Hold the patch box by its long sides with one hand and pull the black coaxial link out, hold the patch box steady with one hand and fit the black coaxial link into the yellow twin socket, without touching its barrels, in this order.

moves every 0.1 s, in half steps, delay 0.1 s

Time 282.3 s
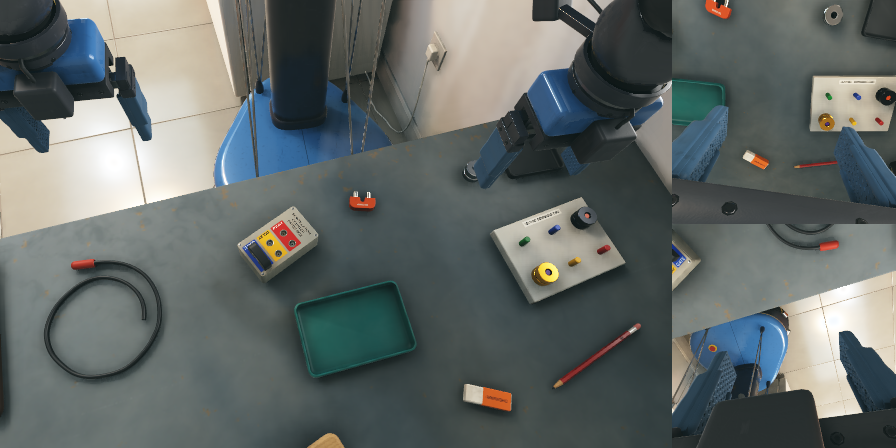C566 R444607319500600500402500479094e451572395 L561599312500600500598500521094e559561389

hold
R500506500 L500506500
R500520500e500518500 L500520500e500518500
R500534500e500536500 L500534502e500536500
R500540500e500544500 L500540502e500544500
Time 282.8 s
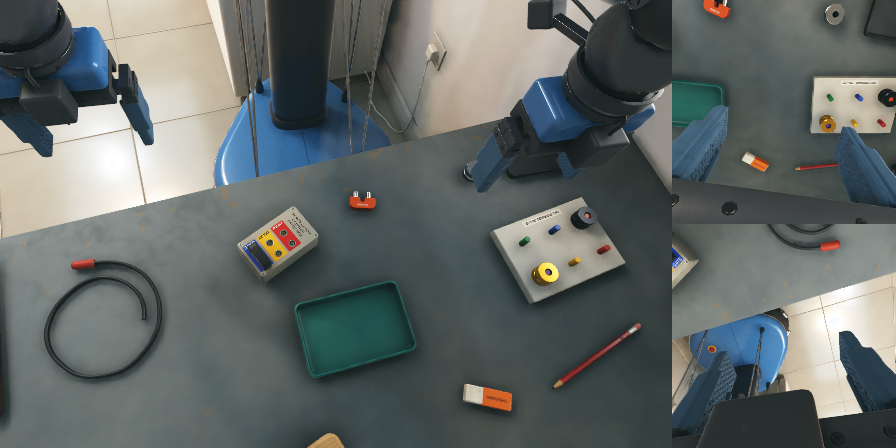C566 R444610319500600500402500479094e451574395 L561603312500600500598500521094e559562389

R500536500e500542498 L500536498e500540498
R500524500e500530498 L500524500e500528498
hold
hold
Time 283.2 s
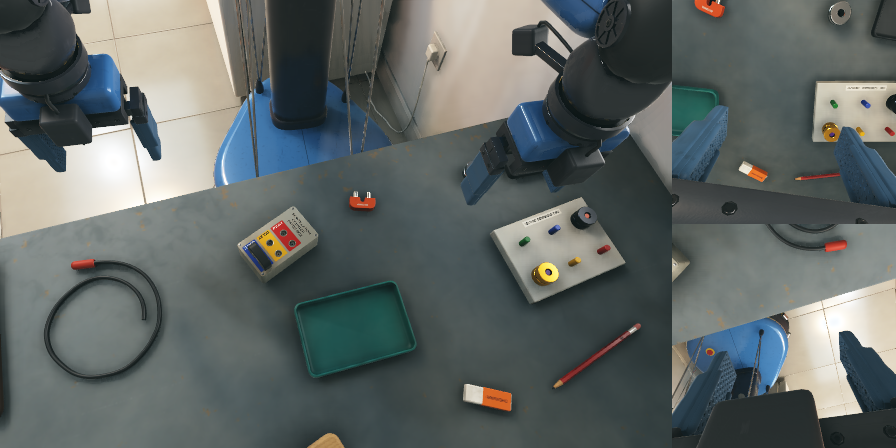C566 R444617319500600500402500479094e451582395 L561609312500600500598500521094e559571389

hold
hold
hold
R508504497498498498460 L486506498495488506500
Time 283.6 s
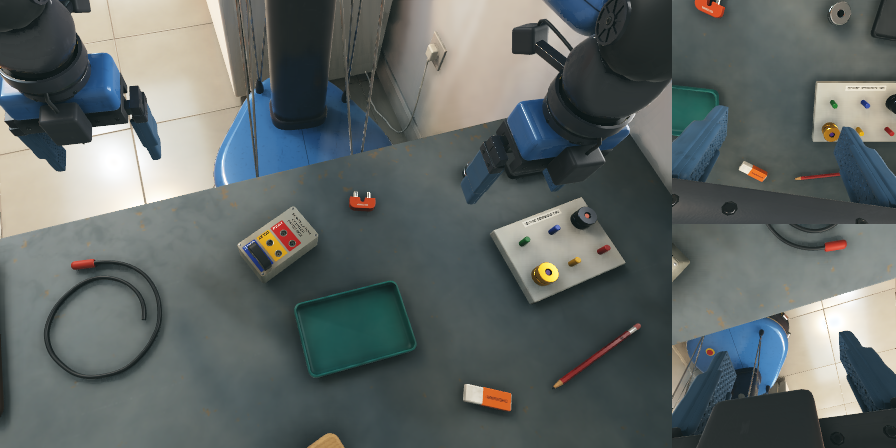C566 R444617319500600500402500479094e451582395 L561609312500600500598500521094e559571389

R519506492496494496460 L470512499493474511500
R530508487492490495460 L454518501490460517500
R538510484491488495500 L442520500487450523500
R542512485491486493460 L434522501487444529500
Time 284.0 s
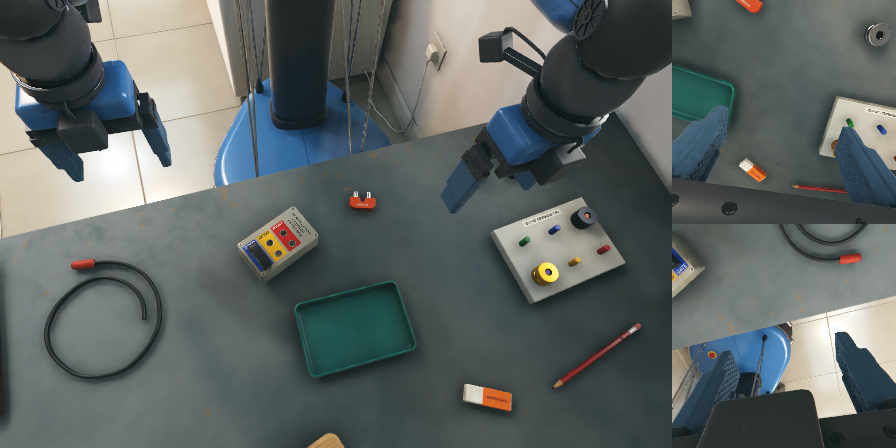C566 R449618317503600496404502473080e451582395 L553612311491599493589511543094e558573392

R544512483489486493461 L430524500488440533500
R546514481487486492500 L428524500492440535500
R547514479489484491500 L428524498496440538500
R545514479489484493500 L428524498497442542500
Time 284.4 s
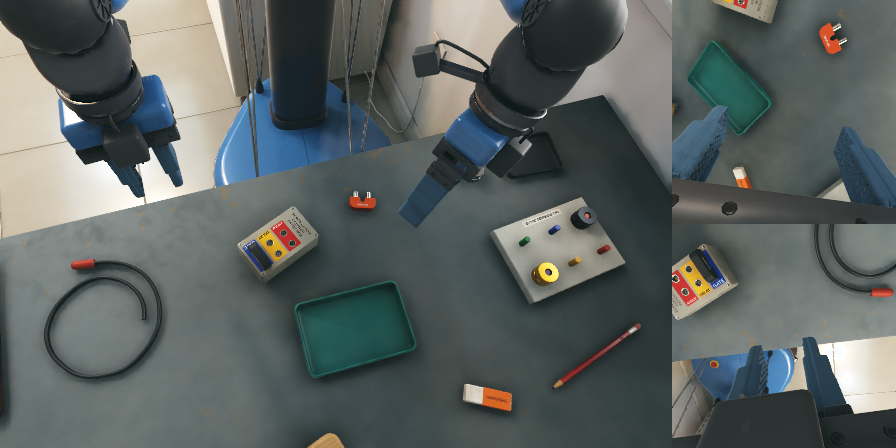C566 R459621313509599489407504462034e452583397 L537618311473594478556534576094e556577402

R545514479487486492500 L428524496499444544500
R544516481487486492500 L428526496503444547500
R545514479487486494500 L430526496505446547500
R545516479487486494500 L432526494507450549500
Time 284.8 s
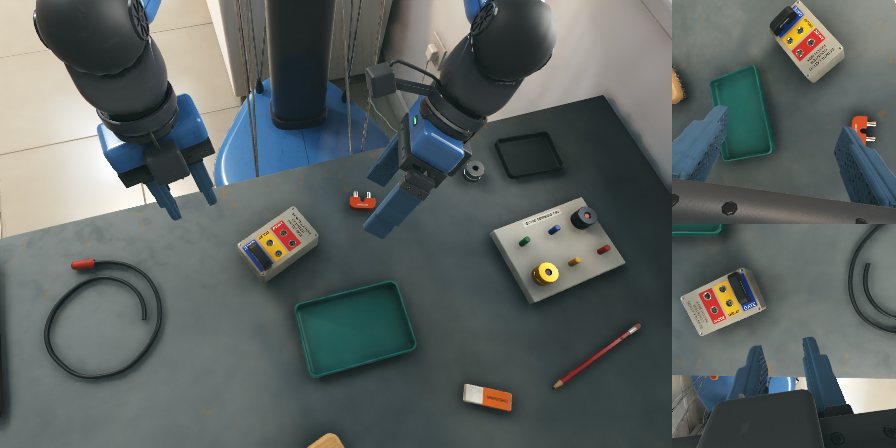C566 R469625308516597481413505452034e453583397 L521623310456582464505543590094e555580410

R545516479487486494500 L433528491510452551500
R543518479487486494500 L433530489512454554500
R541518476487486494500 L435528487512458554500
R534516480487488494500 L445528488513466550500
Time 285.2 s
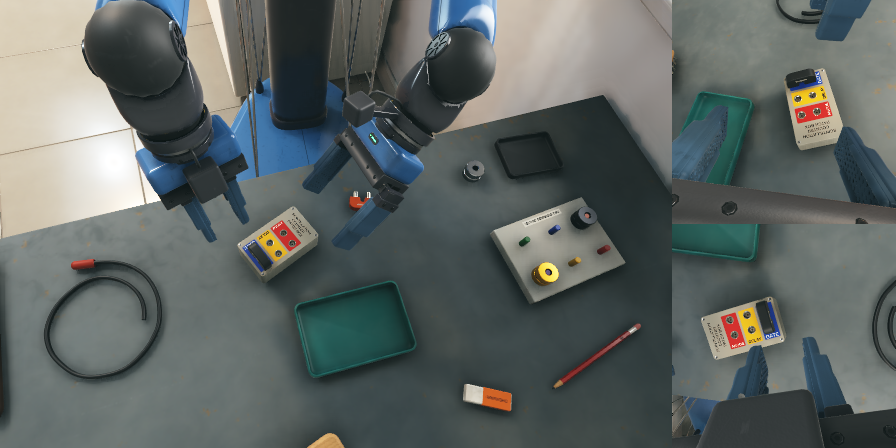C566 R479629303522594474419503442034e454583397 L506630308442566452458527587094e554582415

R530514483488490497500 L455524487511472544500
R521514488492492497500 L465518488510478535500
R515510490494494497500 L477514491509486525500
R509504495 L489508495505492513500
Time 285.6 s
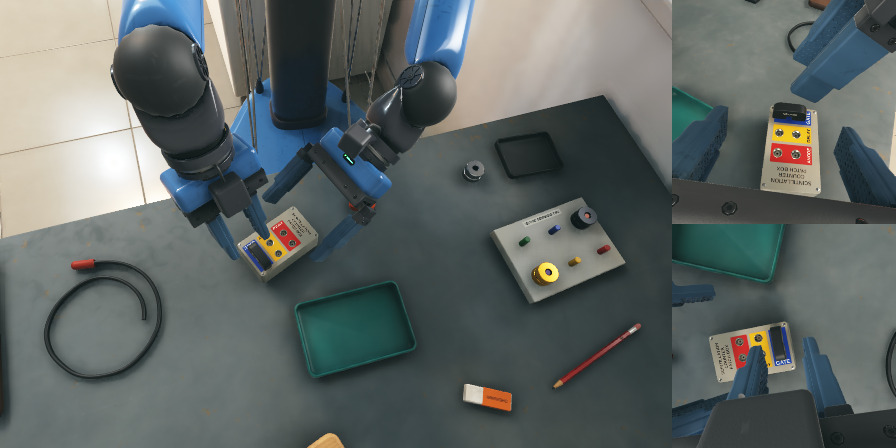C566 R485632299527591469423501436034e455583396 L497635306435552445437503577094e552581413

R504500498498498500500
hold
R500500502
hold
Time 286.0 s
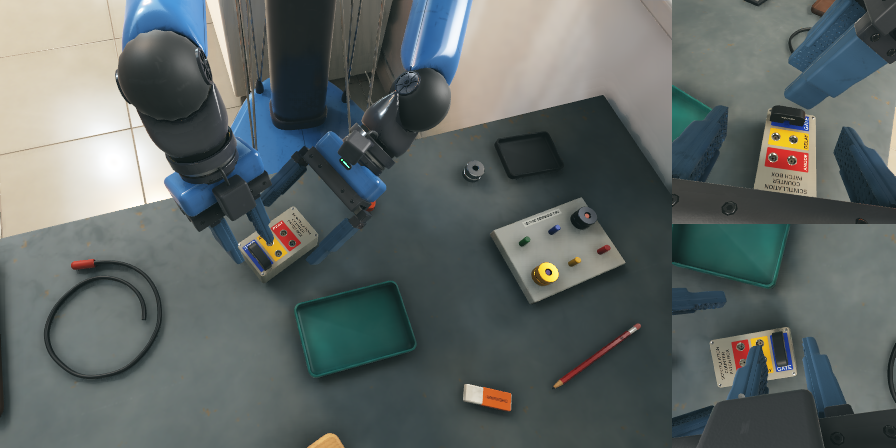C566 R486633299527591468424500435034e455583396 L496635305434550444435500576094e552581412

hold
R500506502500500500490 L486520500500500500484
R502514504 L474540499
R504522504 L472542495
